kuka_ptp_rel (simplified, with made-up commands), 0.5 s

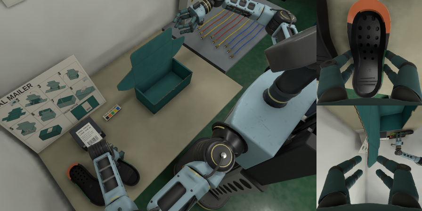R joints 75 61 -68 88 -40 57 25, 567 -161 1114, 25 90 -35, -97 26 -2, 32, tips 19 -24 131, 19 24 131, -19 24 131, -19 -24 131. L joints 107 95 -127 108 -98 70 -60, 362 466 838, 0 0 -100, 26 -97 0, 63, tips 19 39 131, 19 -41 131, -19 -41 131, -19 39 131. Torso joints 691. Base. Camera 87 436 1722, 35 -33 -88, -70 -72 -1

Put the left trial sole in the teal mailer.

R: PTP_REL {A1 0.02, A2 -0.08, A3 -0.02, A4 -0.11, A5 -0.02, A6 0.03, A7 0.00}
R: GRIP(32.0)
L: PTP_REL {A1 0.24, A2 0.95, A3 2.53, A4 0.92, A5 0.47, A6 2.81, A7 -0.23}
L: GRIP(49.0)
